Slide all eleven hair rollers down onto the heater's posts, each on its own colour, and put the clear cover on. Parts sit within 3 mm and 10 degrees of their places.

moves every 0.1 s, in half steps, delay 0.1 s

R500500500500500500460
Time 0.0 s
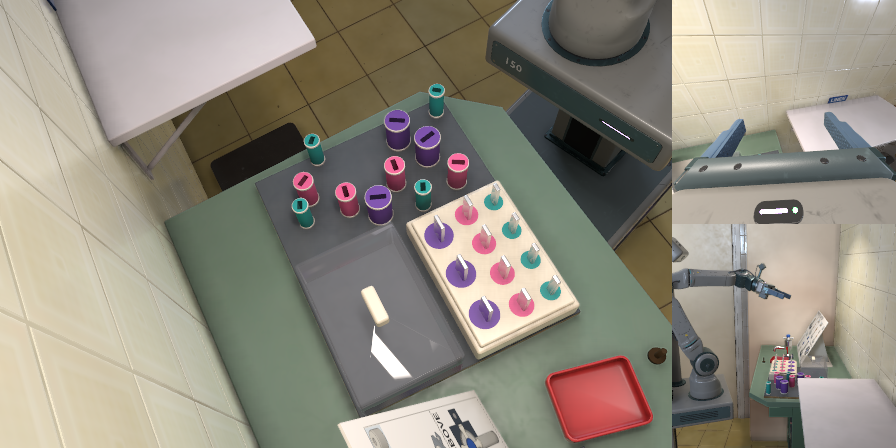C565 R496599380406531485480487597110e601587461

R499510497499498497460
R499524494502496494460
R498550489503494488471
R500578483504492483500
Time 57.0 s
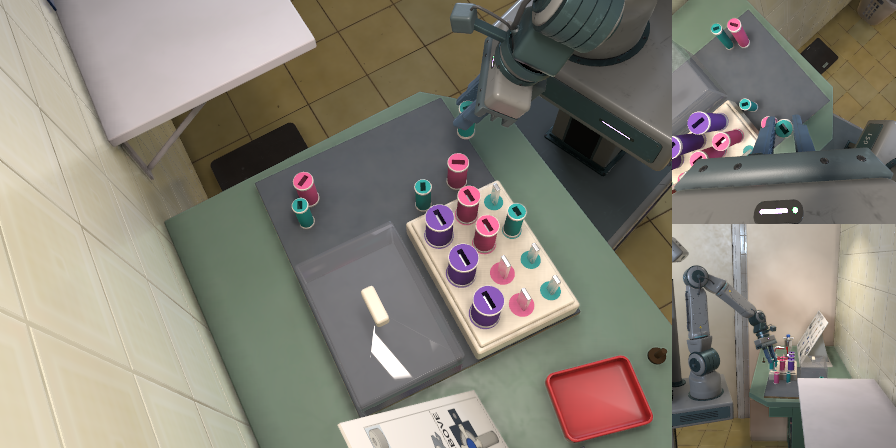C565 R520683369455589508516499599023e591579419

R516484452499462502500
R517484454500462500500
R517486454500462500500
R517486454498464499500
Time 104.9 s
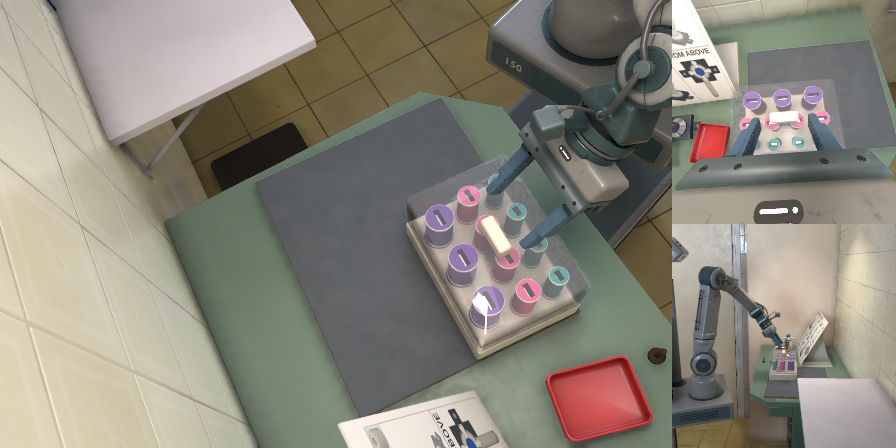C565 R531672328446581477460499591066e574579416

R542456517
R525476510501500498500
R509492504
R501498503
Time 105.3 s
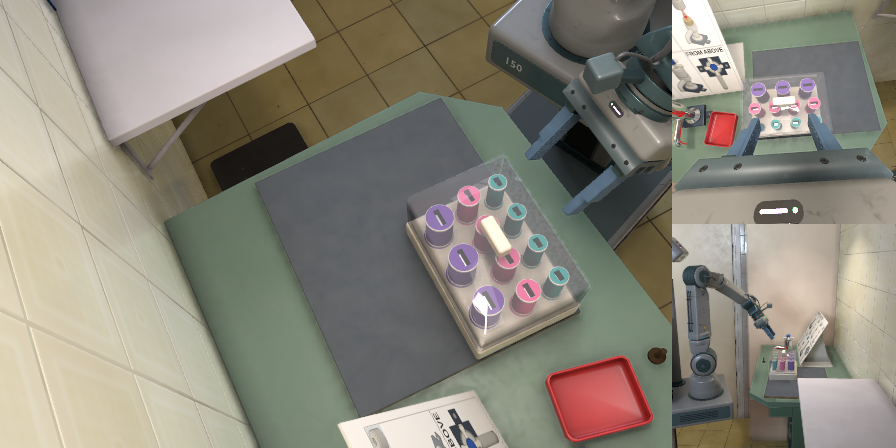C565 R540662332446581477459499591066e585578425

hold
hold
hold
hold
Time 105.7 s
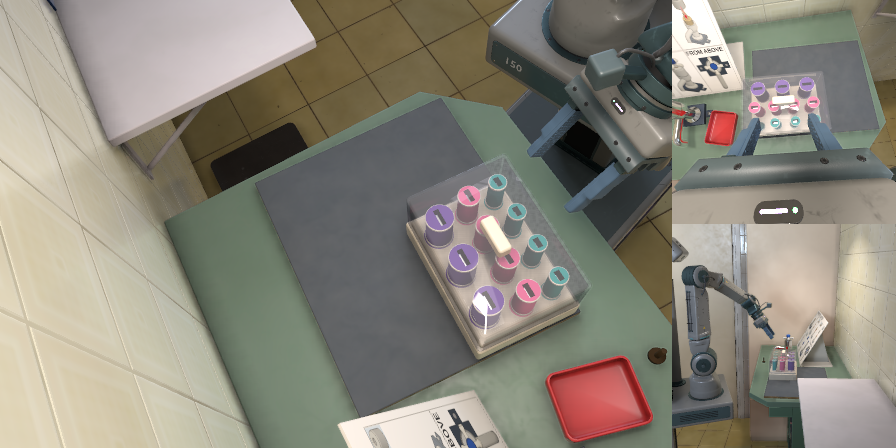C565 R540661333447581477460499591066e585578425

hold
hold
hold
hold
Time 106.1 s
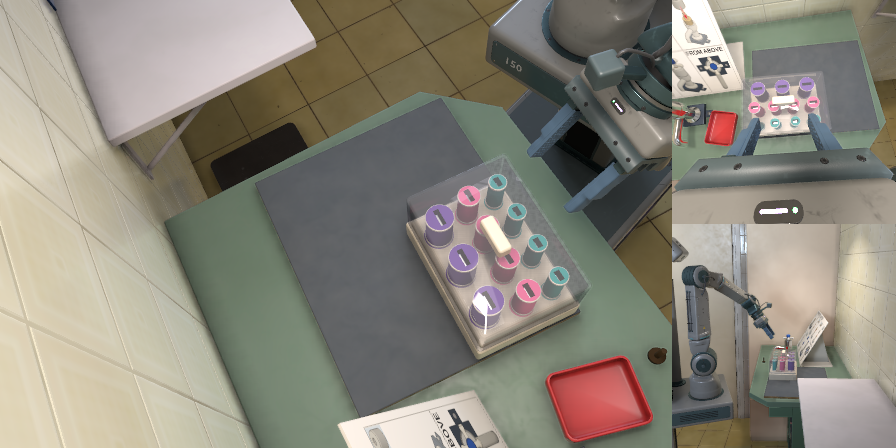C565 R540661333447581477460499591066e585578425

done
